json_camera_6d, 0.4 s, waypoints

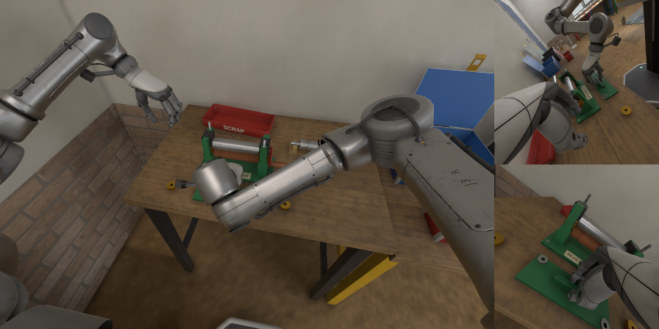R -59 82 663, -1 65 76, 21 -74 64, 9, tips 16 36 134, 26 61 136, 7 61 136, -11 47 60. L -254 -133 655, 0 67 74, -98 -15 14, 41, tips 14 -22 134, 24 -80 135, 7 -80 135, -11 -80 132. Base. Head 9 47. Camera 572, 0 -67 -74
{"right": {"position": [-0.059, 0.082, 0.663], "rotation": [-0.978, -0.164, 0.128, 0.208, -0.742, 0.638], "gripper": 0.009, "thumb": [0.016, 0.036, 0.134], "index": [0.026, 0.061, 0.136], "middle": [0.007, 0.061, 0.136], "ring": [-0.011, 0.047, 0.060]}, "left": {"position": [-0.254, -0.133, 0.655], "rotation": [-0.201, 0.724, -0.660, -0.980, -0.146, 0.137], "gripper": 0.041, "thumb": [0.014, -0.022, 0.134], "index": [0.024, -0.080, 0.135], "middle": [0.007, -0.080, 0.135], "ring": [-0.011, -0.080, 0.132]}, "base": [0.000, 0.000, 0.000], "head": [0.164, 0.828]}

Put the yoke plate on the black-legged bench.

{"right": {"position": [-0.058, 0.076, 0.655], "rotation": [-0.980, -0.158, 0.123, 0.199, -0.742, 0.640], "gripper": 0.016, "thumb": [0.016, 0.032, 0.133], "index": [0.026, 0.067, 0.135], "middle": [0.007, 0.067, 0.135], "ring": [-0.011, 0.046, 0.062]}, "left": {"position": [-0.167, -0.130, 0.639], "rotation": [-0.210, 0.721, -0.660, -0.978, -0.155, 0.142], "gripper": 0.042, "thumb": [0.014, -0.022, 0.134], "index": [0.024, -0.080, 0.135], "middle": [0.007, -0.080, 0.135], "ring": [-0.011, -0.080, 0.132]}, "base": [0.000, 0.000, 0.001], "head": [0.164, 0.828]}
